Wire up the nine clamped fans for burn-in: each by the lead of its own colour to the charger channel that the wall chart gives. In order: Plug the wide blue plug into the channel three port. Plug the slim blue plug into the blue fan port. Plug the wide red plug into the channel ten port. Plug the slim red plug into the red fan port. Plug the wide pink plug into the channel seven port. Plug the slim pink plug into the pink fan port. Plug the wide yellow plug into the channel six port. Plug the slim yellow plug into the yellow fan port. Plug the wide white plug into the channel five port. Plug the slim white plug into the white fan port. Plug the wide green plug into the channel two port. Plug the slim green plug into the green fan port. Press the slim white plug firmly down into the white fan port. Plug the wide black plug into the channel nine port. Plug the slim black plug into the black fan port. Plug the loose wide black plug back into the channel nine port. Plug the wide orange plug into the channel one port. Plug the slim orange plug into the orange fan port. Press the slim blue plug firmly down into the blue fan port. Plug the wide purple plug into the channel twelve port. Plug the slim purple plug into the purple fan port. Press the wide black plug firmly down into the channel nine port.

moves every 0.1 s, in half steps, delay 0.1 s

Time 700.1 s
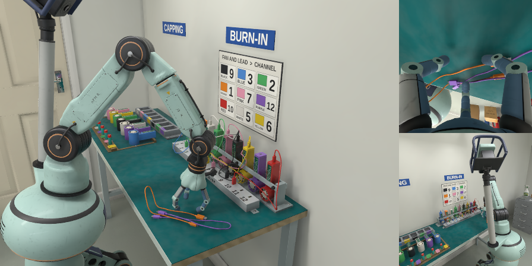C521 R487660491478597508515511402069t500458644i537521644m464521644e449529498

R524498494498502491500t500512489i490494490m510494490
R526508493492502483500t500510492i491495495m509494495
R521508494487502471500i492496498m508495498
R519506497486504464500i495497499m505497499
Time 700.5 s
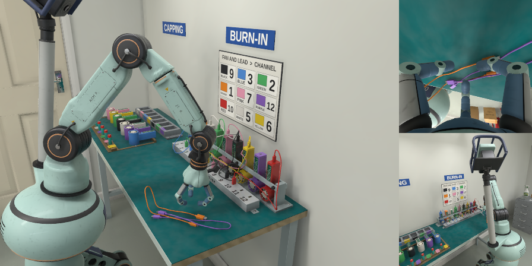C521 R491657490486599505515507401042t500471634i525514633m475514633e447528498

R516506496487502465500t500503500i496498500m504498500
R514506495490502474500t500505500
R513504496494502481500t500503500i499500500m501500500
R507502499496500490500t500505498i494497497m505497497
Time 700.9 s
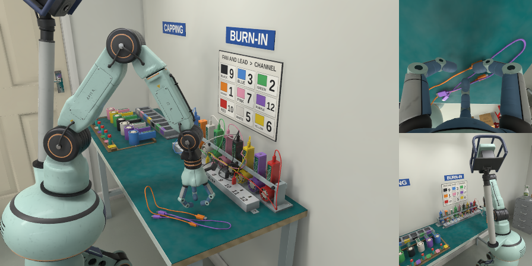C521 R496658489509600496513495401030t500475633i519511633m481511633e442524500

R503500500t500503500i499499500m500499500
Rt500503498i495497497m505497497
Rt500500501i502501501m498501501
R499498499t500494501i507504501m493504501
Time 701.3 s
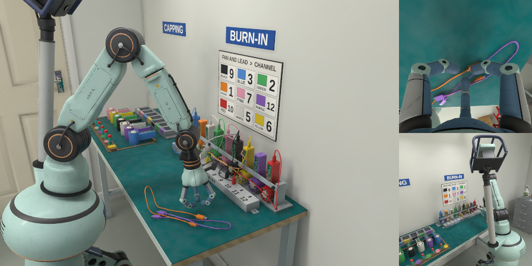C521 R497659488513599494513493401022t500480632i515509631m484509631e442524501

R493488498503502506500t500487504i518510510m482511510
R486480497507504513500t500484509i519511512m482511512
R473482492510504523500t500486510
R459490488514504530500m494503504
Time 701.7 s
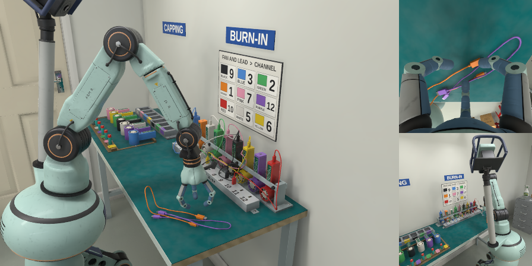C521 R494656488507600497511497401058t500465639i533519642m467519642e441523500

R455498487514504533500
R458500487513504529500
R464500490510504523500
R471500495506502516500t500498500
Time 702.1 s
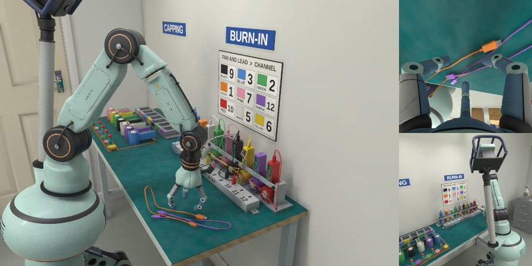C521 R484655485485599508508509401067t500460644i537521644m464521644e443524496

R483500496502502509500
hold
hold
hold
R500518500
